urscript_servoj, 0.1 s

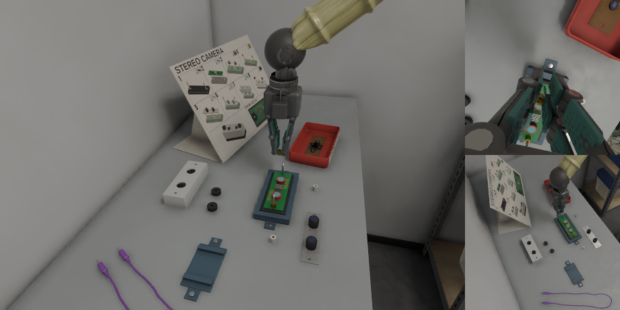R joints 139 14 17 92 -27 -53 101, 814 -205 100, 0 0 -100, -99 -17 0, 11. Torso joints 487. Camera 609 433 498, 40 -74 -54, -89 -45 -5
servoj([2.4225, 0.2369, 0.2920, 1.5997, -0.4705, -0.9235, 1.7712])
rq_move(229)
set_torso([0.487])

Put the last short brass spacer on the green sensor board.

servoj([2.4343, 0.2312, 0.2905, 1.6332, -0.4653, -0.9076, 1.7826])
rq_move(237)
